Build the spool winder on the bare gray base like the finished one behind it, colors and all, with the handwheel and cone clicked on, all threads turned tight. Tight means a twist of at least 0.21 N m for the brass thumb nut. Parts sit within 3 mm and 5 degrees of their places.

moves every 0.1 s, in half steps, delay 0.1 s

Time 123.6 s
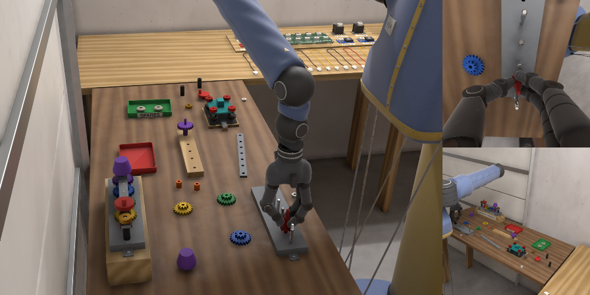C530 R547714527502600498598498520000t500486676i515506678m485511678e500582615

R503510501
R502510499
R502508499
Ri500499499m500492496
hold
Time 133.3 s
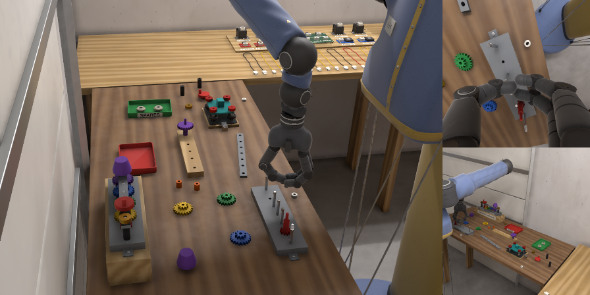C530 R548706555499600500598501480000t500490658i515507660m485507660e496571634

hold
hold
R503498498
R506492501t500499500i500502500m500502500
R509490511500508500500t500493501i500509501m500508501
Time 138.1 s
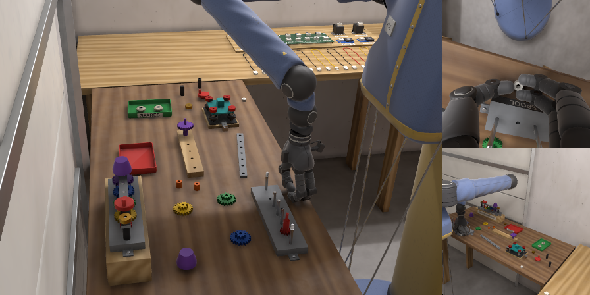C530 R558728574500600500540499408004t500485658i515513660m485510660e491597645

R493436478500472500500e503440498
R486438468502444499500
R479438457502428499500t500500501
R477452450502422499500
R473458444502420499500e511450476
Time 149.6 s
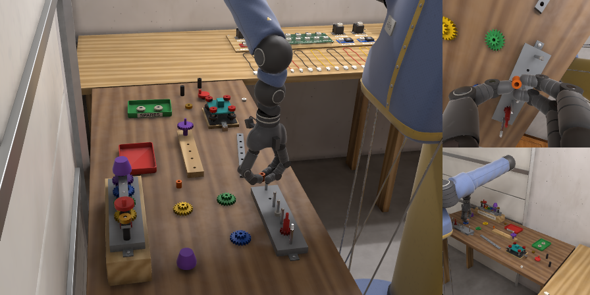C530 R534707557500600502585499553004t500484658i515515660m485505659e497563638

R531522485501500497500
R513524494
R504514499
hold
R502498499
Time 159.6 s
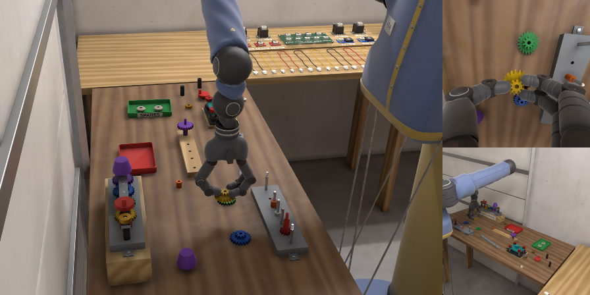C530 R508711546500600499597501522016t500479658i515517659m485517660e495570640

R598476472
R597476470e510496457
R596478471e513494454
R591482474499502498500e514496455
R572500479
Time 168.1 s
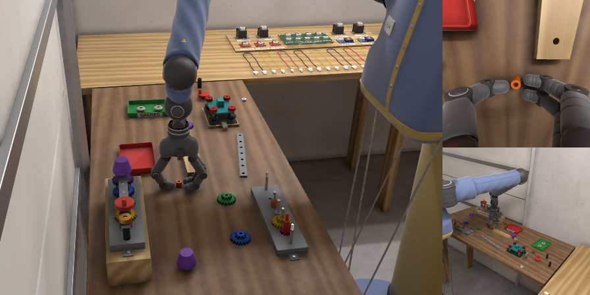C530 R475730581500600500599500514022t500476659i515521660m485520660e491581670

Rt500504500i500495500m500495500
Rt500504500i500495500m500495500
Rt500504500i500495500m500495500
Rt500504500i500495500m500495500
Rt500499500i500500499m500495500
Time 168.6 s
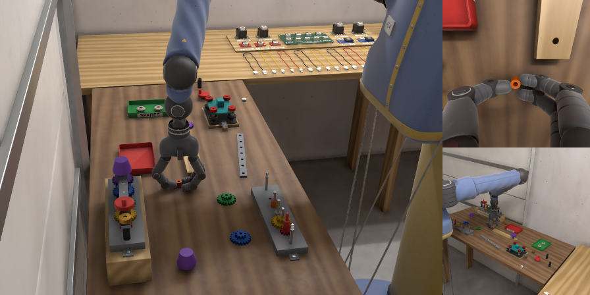C530 R475730581500600500599500514010t500481659i515514660m485513660e491581670

Ri500501500m500495500
Rt500501499i500498499m500499499
Rt500504498i500496499m500499499
R502488499t500505498
R503476498i500496499m500499499
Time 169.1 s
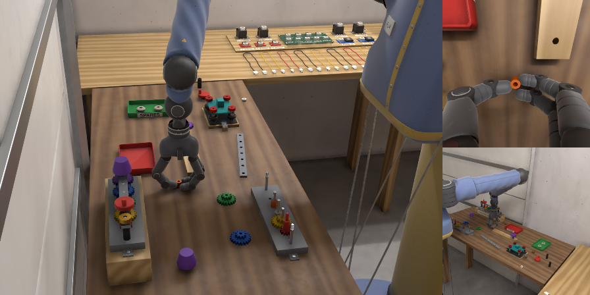C530 R476730581500600500599500514008t500482659i515514660m485509660e491581670

R508458495
R517448489
R542448473500494500500i500495498e505466485
R569456455502488499500
R583468444502486499500
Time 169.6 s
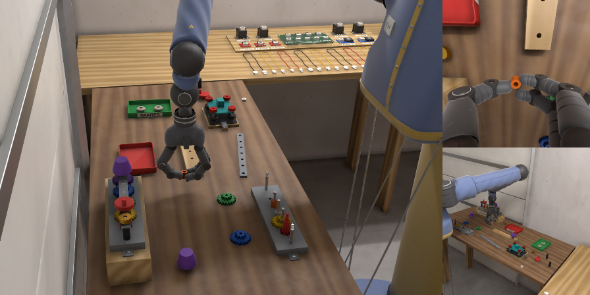C530 R482719578500600499599501517007t500482659i515514661m485508659e492574670

R586476441500486500500
R589480442500486500500
R589480442500486500500e504488440
R590480441502484499500e505490435
R590480441501484497500e508492435
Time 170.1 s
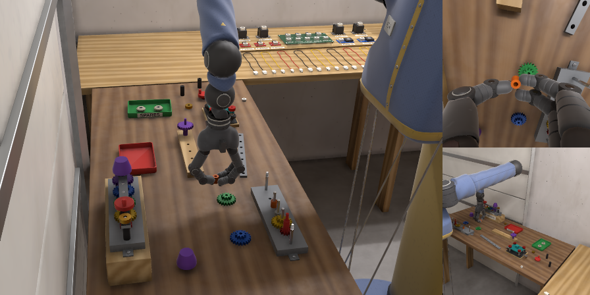C530 R505713562499600500595501530007t500482659i515514661m485508659e493569656

R588480440499484498500
R587478443500486500500
R587478443500486500500
R588480440500484500500
R586480441500484500500e521492422
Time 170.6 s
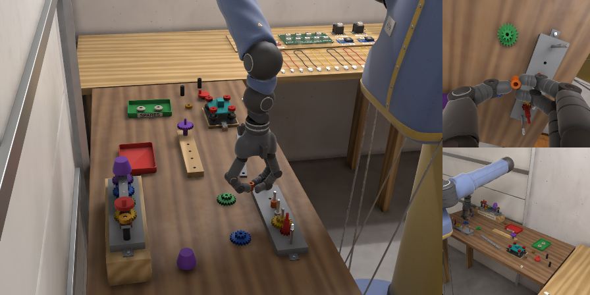C530 R529707547499600500590501544007t500482659i515514661m485508659e496567637

R584484445502486499500e521492426
R570500454501490497500e517506439
R552516466499492498500e511520455
R528524481
R513524494
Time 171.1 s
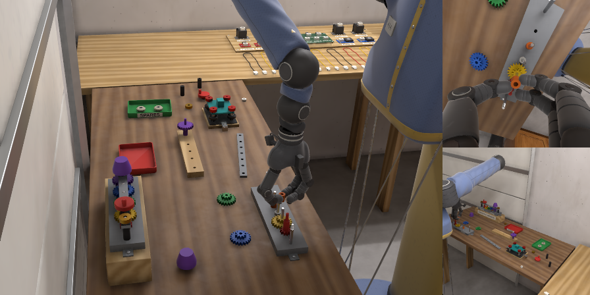C530 R547708535500600500585500553007t500482659i515514661m485508659e501566618

R503514498
hold
hold
hold
hold
R503500501503500498500
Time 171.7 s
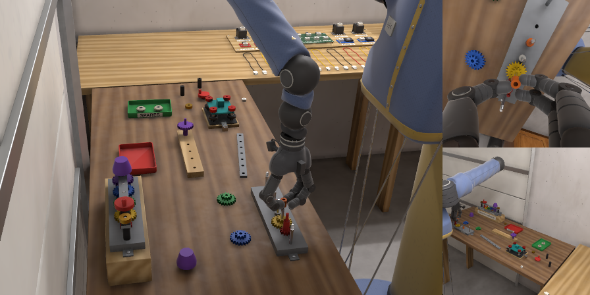C530 R547710534500600500585500553007t500482659i515514661m485508659e501569616

R503500501504500495500
R502504499
R502506499502500499500
R502506499
R502506499
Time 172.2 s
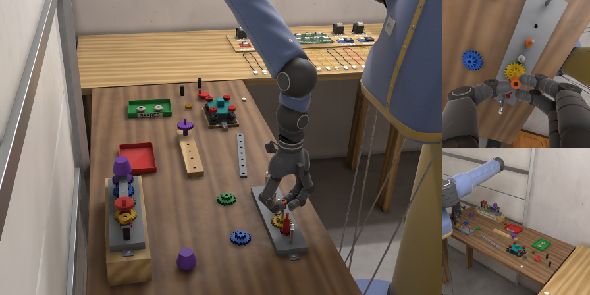C530 R547712534502600502585497553007t500482659i515514661m485508659e501571616

R503506501
R503506501
hold
hold
hold
R502514499
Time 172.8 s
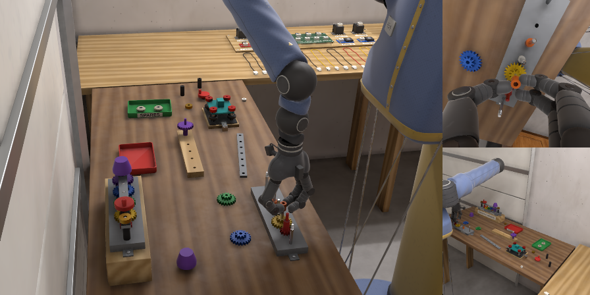C530 R547713535502600502585497553007t500482659i515514661m485508659e501572615

R502530499
R502530499
R503520498t500503499i500494497
R503510498
hold
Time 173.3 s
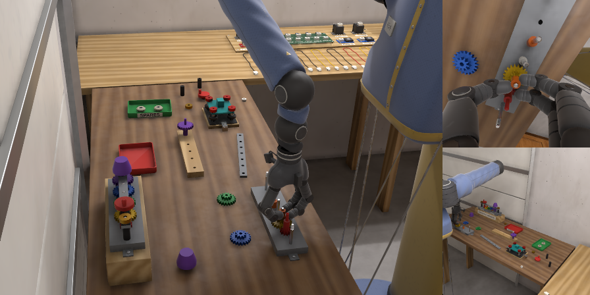C530 R547719534503600502585497553007t500482659i515514661m485508659e501577614

hold
hold
hold
Rt500502499i500496498
Rt500501500i500499499
Rt500499500i500501500m500501500
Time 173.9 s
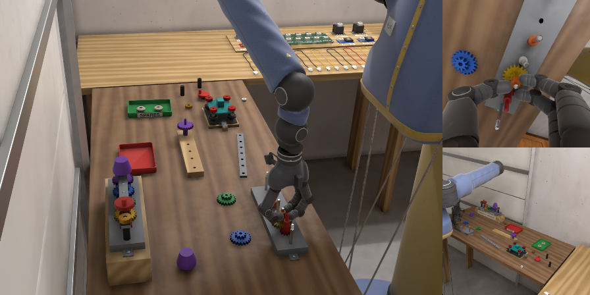C530 R547720534502600502585497553007t500482659i515514661m485508659e501577614

Rt500498500i500502500m500503500
Rt500496500i500503500m500504500
Rt500495500i500504500m500505500
Rt500489500i500512500m500515501
Rt500493499m500515501
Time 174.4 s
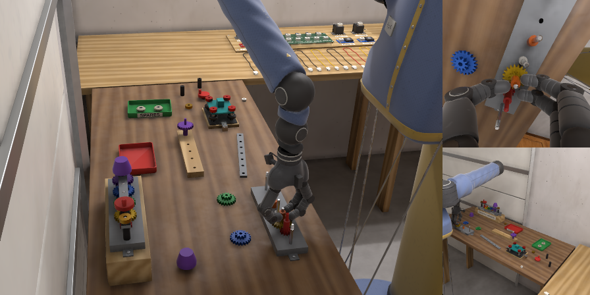C530 R547720534502600502585497553014t500478659i515517661m485512659e501577614

Ri500508499
hold
hold
hold
R502496499
R502482499
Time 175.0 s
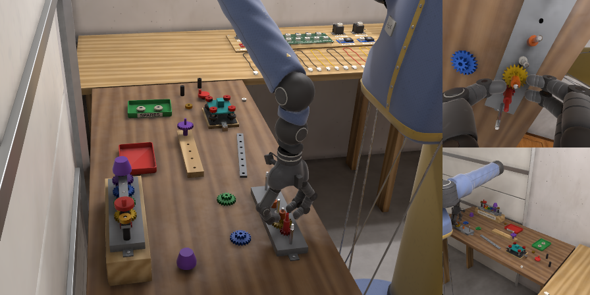C530 R547720534502600502585497553034t500471658i515527660m485527660e501577614

R501464502
R496440505e500456519
R486428512500502500500e499446532
R463450534500508500500e489462557
R440480554500514500500
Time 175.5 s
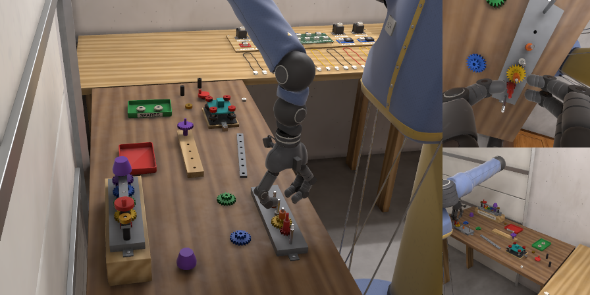C530 R545707537502600501585497552034t500471658i515527660m485527660e501568618

R423500565498518501500
R422512567498518501500
R426524565501518502500
R430528560501518502500e483516573
R435536557499518503500e487524564
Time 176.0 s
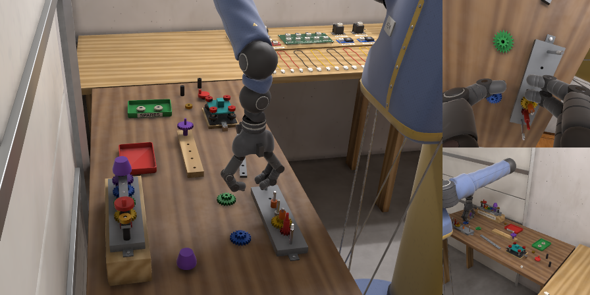C530 R524710554502600500593498537034t500471658i515527660m485527660e495568641

R438542552499518503500e488532558
R449544546499516503500e492530546
R461536535499512503500e494526535
R479530519
R492524505
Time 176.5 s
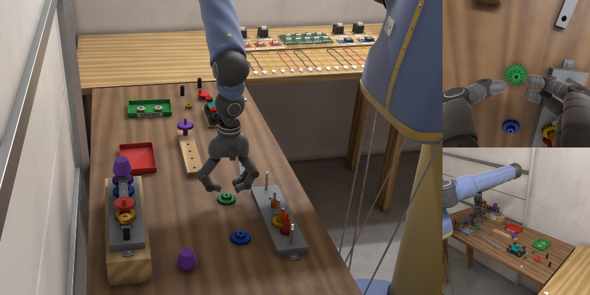C530 R509721567500600500597500524034t500471658i515527660m485527660e492574655

R500514500
hold
hold
hold
hold
R504510499500496500500
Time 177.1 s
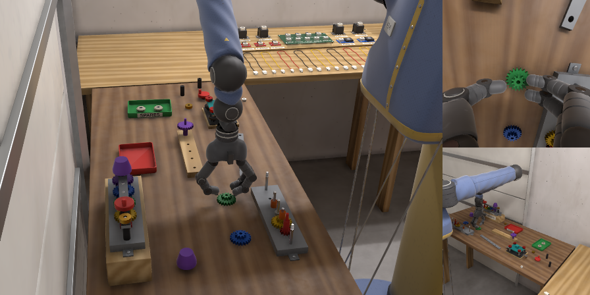C530 R509724567500600500597500524034t500471658i515527660m485527660e492577656

R504522499500492500500
R504524499
R502516499
R502508499
hold
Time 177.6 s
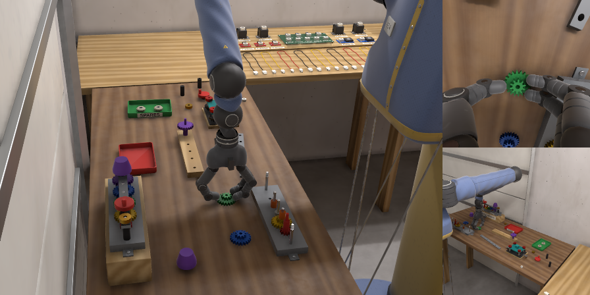C530 R509729567500600500596500527033t500471658i515527659m485527659e491581655

hold
R503500498501502502500t500507501i500496501m500496501
R502500499501506502500
Rt500506500i500496501m500496501
R502500499500502500500i500495500m500495500
Rt500497499i500495500m500495500
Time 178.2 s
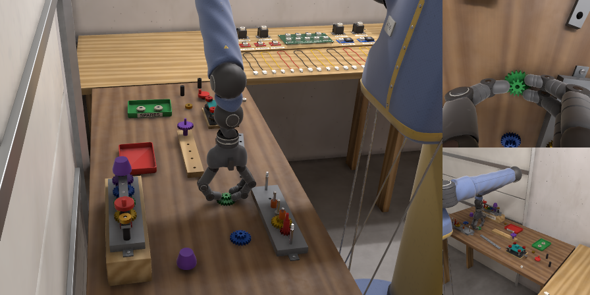C530 R509728567500600500597500525024t500477659i515523660m485523660e491581655

Rt500497500i500499500m500495500
Rt500505497i500497498m500496498
Rt500514493i500493496m500493496
Rt500519490i500487493m500488493
Rt500515492
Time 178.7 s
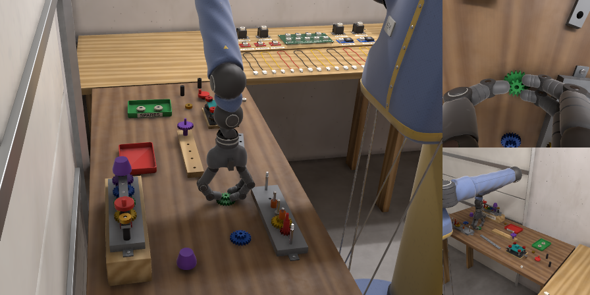C530 R509729567500600500597500525018t500478657i515519658m485518659e491581655

Rt500516492i500486494m500486494
Ri500485494m500485494
Rt500517491
Rm500485493
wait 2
R502490499
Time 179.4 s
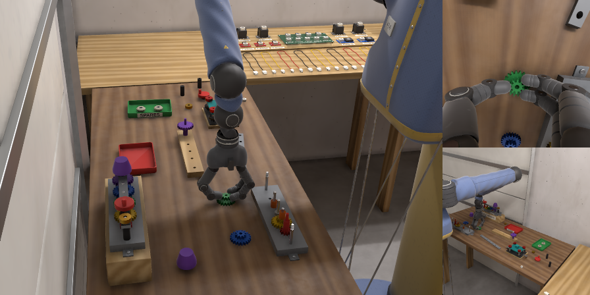C530 R509729567500600500597500525016t500479658i515518659m485518659e491581655

R503476498
R508454495
R520438490e506458498
R544432472e507458481
R566434455500502500500e510462457
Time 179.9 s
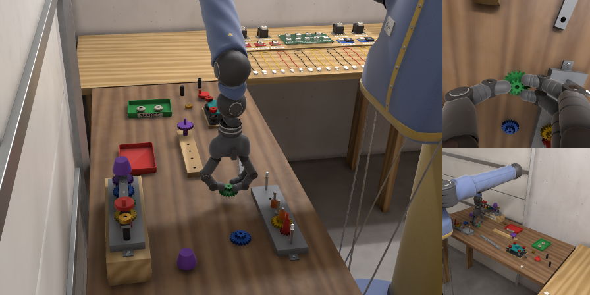C530 R511718566499600500597501525016t500479658i515518659m485518660e492575656

R582442446
R585450444502502499500
R587458443502502499500
R586468446
R575490454500502500500e512500437
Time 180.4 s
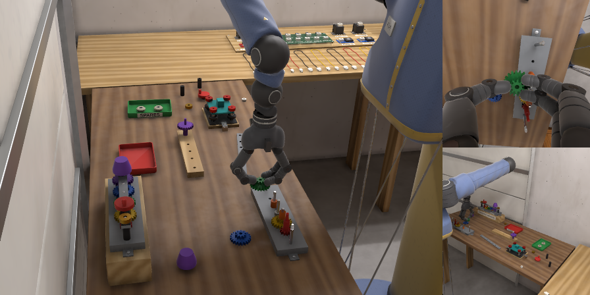C530 R534705552500600500597500523016t500479658i515518660m485518660e495566640

R556514466
R532528479
R512528492
R502516499
R503504501
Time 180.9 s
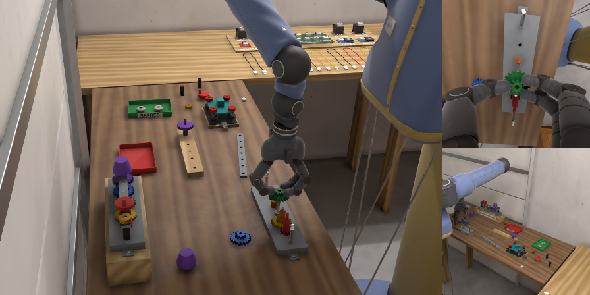C530 R543709545500600500598500522016t500479658i515518660m485518660e498570627

hold
hold
hold
hold
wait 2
R503500498
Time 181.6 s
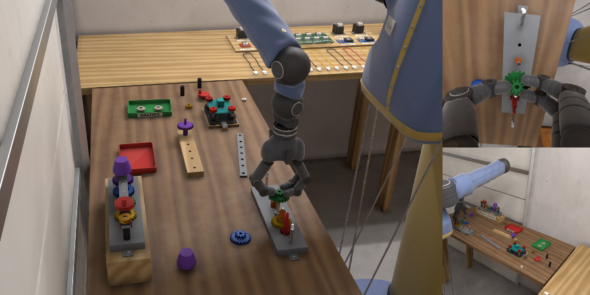C530 R544709545500600500598500522016t500479658i515518660m485518660e497571628

R502504496
R502506496
R503506498
R502504499
R502506499
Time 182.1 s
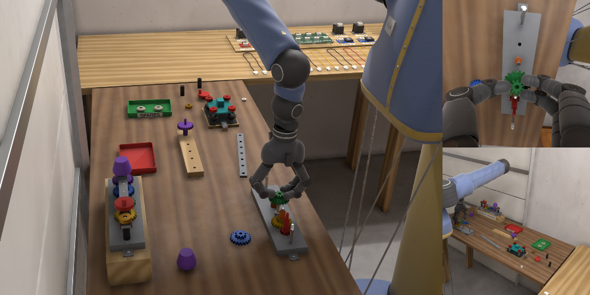C530 R544711545500600500598500522016t500479658i515518660m485518660e497572627

R502506499
hold
hold
hold
R503516498
R503530498
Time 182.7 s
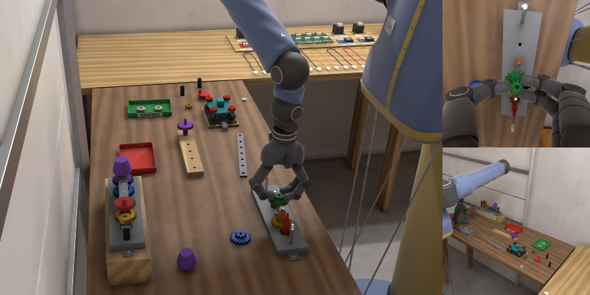C530 R544712545500600500598500522016t500479658i515518660m485518660e497573627

R502532499
R503524501
R504518499
R503514498
R502508499i500485491
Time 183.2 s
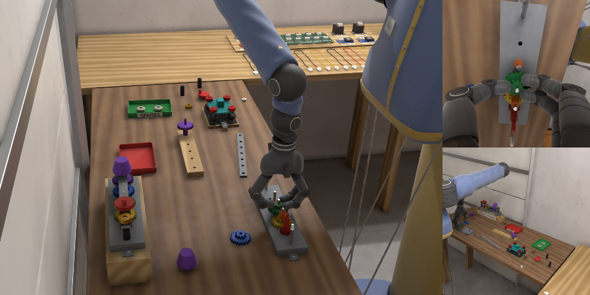C530 R544720545500600500598500522016t500479658i515518660m485518660e497579626

R502502499
hold
hold
Rt500509495i500492496m500492496
Rt500501500i500499500m500499500
Rt500498500i500501500m500501500
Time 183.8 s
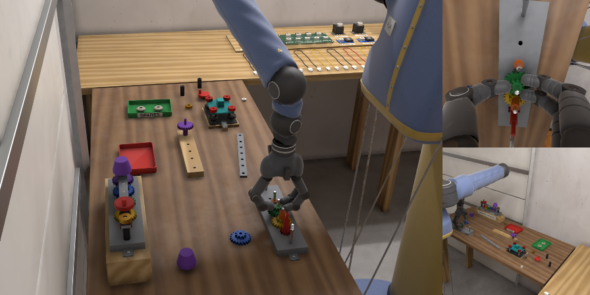C530 R544721545500600500598500522016t500479658i515518659m485518659e497580625

Rt500497500i500503500m500503500
Rt500496500i500504500m500504500
Rt500495500i500506500m500507500
hold
Rt500498500
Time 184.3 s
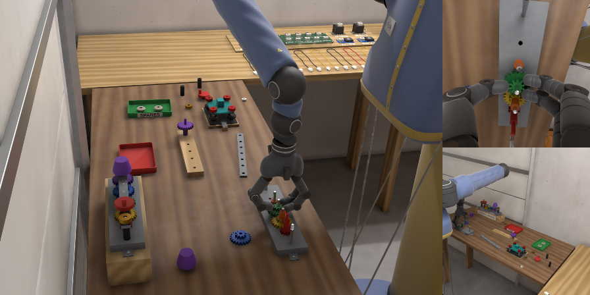C530 R544721545500600500598500522025t500474658i515522660m485522660e497580625

Rm500501500
hold
R503492498t500501500e499490503
R503480498
R502466499
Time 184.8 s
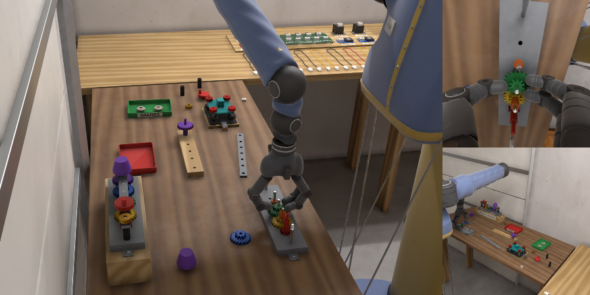C530 R544720545500600500598500522030t500473658i515525660m485526660e497579625

R502456499
R503456498
R503466498
R502480499
R502490499
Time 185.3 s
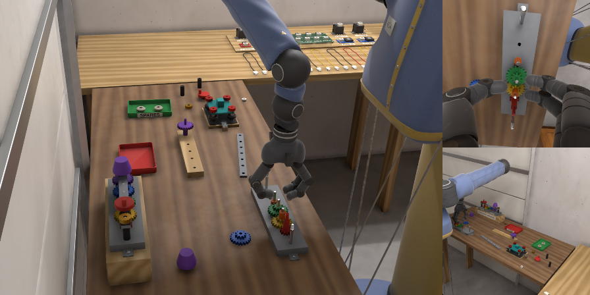C530 R544710545500600500598500522030t500473658i515525660m485526660e497572627

hold
hold
R501484502t500502500i500498500m500497500
R502470513t500504499i500497499m500497499
R499472546t500502500i500498500m500498500e495476544
